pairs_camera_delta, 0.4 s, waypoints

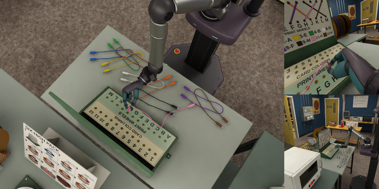R -66 59 1317, -11 96 25, -98 -6 -21, 1, tips 16 35 124, 16 57 126, 7 45 63, -10 43 56, -22 42 51. Base. Camera 2192, -1 -32 -95

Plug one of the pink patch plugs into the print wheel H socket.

position x=-1 y=+3 z=+3 rotation rx=+0.1 ry=+0.0 rz=+0.1 grip=-1 thumb thumb_x=+0 thumb_y=+7 thumb_z=-2 index index_x=+1 index_y=-9 index_z=-3 middle middle_x=+0 middle_y=+0 middle_z=+1 ring ring_x=+0 ring_y=+0 ring_z=+0 little little_x=+0 little_y=+0 little_z=+0 | base forward=+0 left=+0 turn_left=+0.0
